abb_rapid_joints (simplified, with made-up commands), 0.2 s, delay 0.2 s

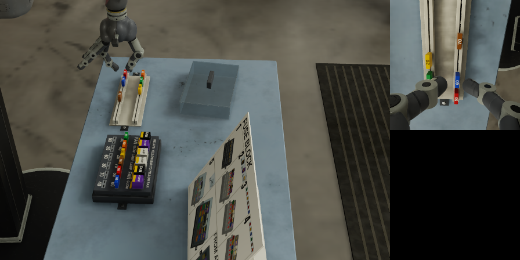R joints -29 48 -28 136 86 24 97, 400 1 967, 0 -1 -100, -100 9 0, 21, tips 0 -23 176, 30 125 157, 0 21 178, -30 122 160. Torso joints 995. Camera 574 -1607 2027, 3 77 -64, 100 -4 0
MoveAbsJ [-28.7,48.3,-28.2,136.0,85.9,23.6,96.6], v10, fine, tool0;
g_MoveTo 20.8;
Set_thumb [0.0,-23.3,176.0];
Set_index [30.3,124.6,157.1];
Set_middle [0.0,20.8,177.7];
Set_ring [-30.3,121.8,159.6];
Set_torso [994.5];

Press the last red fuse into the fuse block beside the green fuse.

MoveAbsJ [-35.8,51.3,-23.7,133.2,91.0,21.2,103.7], v200, fine, tool0;
g_MoveTo 20.5;
Set_thumb [0.0,-22.8,176.1];
Set_index [30.3,124.6,157.3];
Set_middle [0.0,20.9,177.7];
Set_ring [-30.3,125.5,156.1];
